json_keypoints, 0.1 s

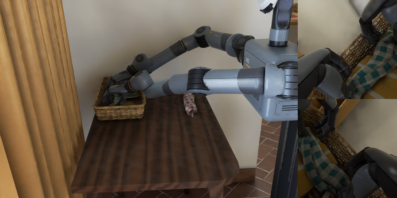R 695 -417 44, 31 0 -95, 90 33 29, 32, tips 17 22 123, 26 71 125, 6 70 124, -15 71 121. L 694 -272 49, 33 -11 -94, -87 36 -34, 23, tips 18 -30 122, 26 -70 124, 6 -70 124, -15 -70 121. Base. Camera 538 1063 648, -1 -92 -40, -100 3 -4
{"right": {"points": [657.2, -416.3, 158.4, 671.2, -425.1, 36.7, 718.2, -408.0, 52.1], "thumb": [17.0, 21.5, 123.5], "index": [25.7, 71.0, 124.6], "middle": [5.6, 69.7, 124.2], "ring": [-14.7, 70.6, 120.7]}, "left": {"points": [654.5, -258.8, 161.9, 674.8, -263.9, 41.8, 712.5, -279.4, 56.6], "thumb": [18.4, -29.8, 122.0], "index": [25.6, -69.7, 124.2], "middle": [5.6, -69.6, 124.5], "ring": [-14.6, -69.5, 120.7]}, "base": [0.0, 0.0, 0.000]}

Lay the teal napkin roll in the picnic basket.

{"right": {"points": [657.8, -416.3, 157.9, 672.1, -425.0, 36.3, 718.4, -408.2, 51.4], "thumb": [16.6, 22.1, 123.5], "index": [25.4, 71.5, 124.6], "middle": [5.6, 70.2, 124.1], "ring": [-14.7, 70.3, 120.9]}, "left": {"points": [654.2, -258.0, 158.6, 667.1, -260.1, 35.6, 718.7, -281.3, 55.7], "thumb": [15.4, -13.8, 124.0], "index": [25.3, -69.7, 124.3], "middle": [5.6, -70.1, 124.5], "ring": [-14.4, -70.3, 120.7]}}
